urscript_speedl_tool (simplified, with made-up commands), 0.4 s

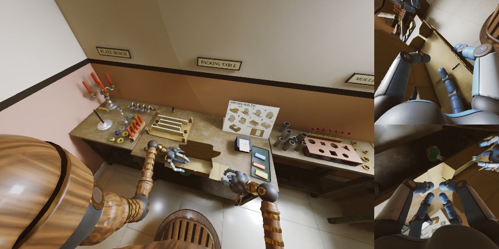R 263 864 283, -38 78 49, -15 -58 80, 26, tips 0 -23 179, 22 0 179, 0 23 179, -23 0 179. L -14 928 427, 86 45 -25, -31 7 -95, 129, tips 0 71 181, 35 0 179, 1 -77 182, -20 0 179. Base. Camera 1754, 0 75 66, 100 0 0

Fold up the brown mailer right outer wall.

right: speedl(in_tool([-0.029, -0.188, 0.059, -0.52, 0.42, 0.21]), a=5)
right: rq_move(221)
right: set_thumb([0.000, 0.000, 0.000])
right: set_index([0.000, 0.000, 0.000])
right: set_middle([0.000, 0.000, 0.000])
right: set_ring([0.000, 0.000, 0.000])
left: speedl(in_tool([0.000, 0.000, 0.000, 0.00, 0.00, 0.00]), a=5)
left: rq_move(107)
left: set_thumb([0.000, 0.000, 0.000])
left: set_index([0.000, 0.000, 0.000])
left: set_middle([0.000, 0.000, 0.000])
left: set_ring([0.000, 0.000, 0.000])
set_base([0.000, 0.000, 0.000])
